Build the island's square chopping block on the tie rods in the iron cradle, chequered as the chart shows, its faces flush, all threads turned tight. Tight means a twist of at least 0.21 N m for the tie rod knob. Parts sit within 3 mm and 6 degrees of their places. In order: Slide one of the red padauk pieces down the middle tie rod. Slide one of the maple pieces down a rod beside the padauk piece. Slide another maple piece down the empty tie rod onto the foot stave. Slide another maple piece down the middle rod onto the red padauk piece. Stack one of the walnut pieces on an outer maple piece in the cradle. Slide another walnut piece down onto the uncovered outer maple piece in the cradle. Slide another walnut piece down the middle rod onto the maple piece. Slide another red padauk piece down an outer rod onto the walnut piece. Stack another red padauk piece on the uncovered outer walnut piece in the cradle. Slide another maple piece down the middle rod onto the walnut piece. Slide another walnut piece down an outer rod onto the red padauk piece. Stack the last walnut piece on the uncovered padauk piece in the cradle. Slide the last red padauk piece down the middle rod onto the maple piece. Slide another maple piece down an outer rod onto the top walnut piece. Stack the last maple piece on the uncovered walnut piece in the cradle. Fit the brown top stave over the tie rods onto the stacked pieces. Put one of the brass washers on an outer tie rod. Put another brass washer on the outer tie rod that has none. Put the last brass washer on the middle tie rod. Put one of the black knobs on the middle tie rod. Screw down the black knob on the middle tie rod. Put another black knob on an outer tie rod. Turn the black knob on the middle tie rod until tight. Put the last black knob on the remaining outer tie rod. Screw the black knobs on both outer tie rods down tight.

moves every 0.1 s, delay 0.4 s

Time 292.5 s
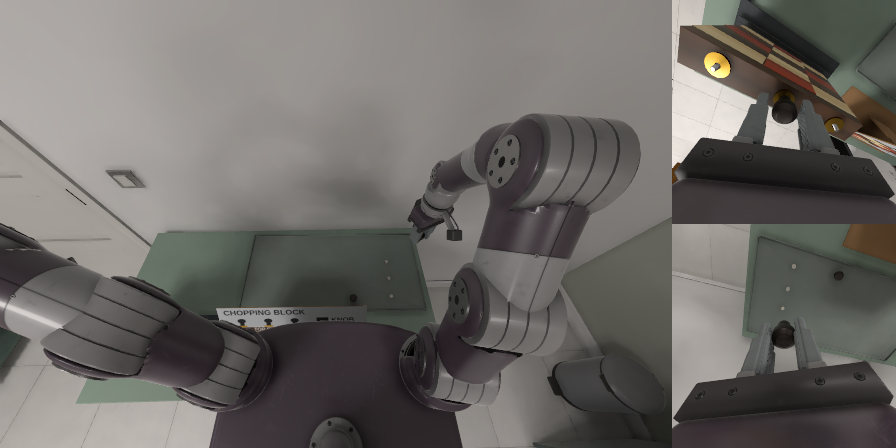C554 R558646342500600500409500458027e551539295 L352663296500600498594500534038e400558279 E500554

L502499499500524500462
L502499499501549500500
L501499499501557500500
L501499499500557500500
L501499499500558500500
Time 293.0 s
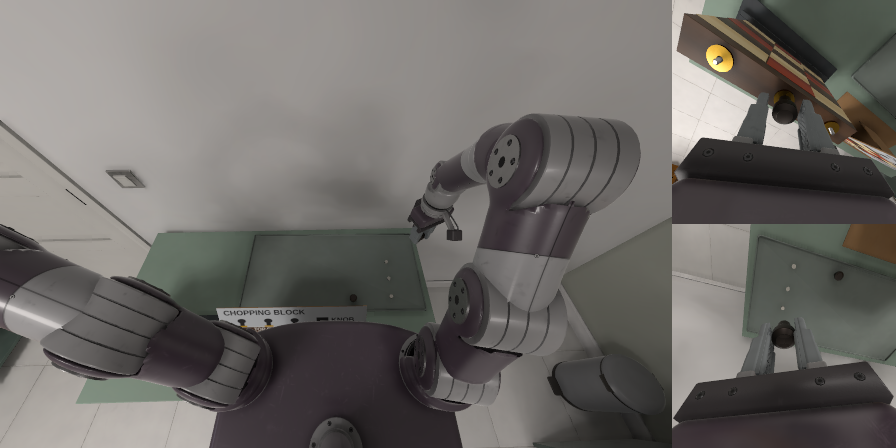C554 R558646342500600500409500458027e551539295 L352663296501600498590500543038e399558279 E500554

L501499499501557500500
L501499499501557499500
L501499499500557500500
L501499499500558500500
